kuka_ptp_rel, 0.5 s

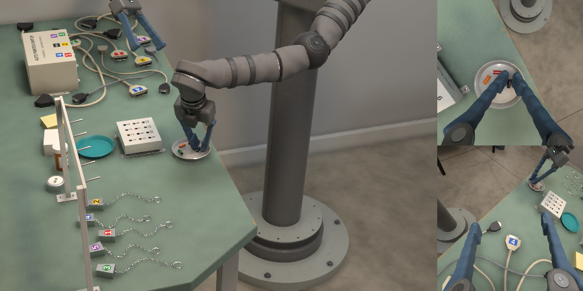R joints 26 72 -34 113 134 -68 110, 453 -241 147, 14 77 -62, 92 13 38, 124. L joints 64 7 -57 47 109 -128 96, 609 87 20, -26 -8 -96, -30 95 0, 8. Camera 1866 1102 1128, -66 -50 -57, -62 79 3

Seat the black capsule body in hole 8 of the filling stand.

L: PTP_REL {A1 -0.36, A2 3.73, A3 0.52, A4 10.06, A5 1.82, A6 -2.12, A7 -0.69}
L: GRIP(8.0)
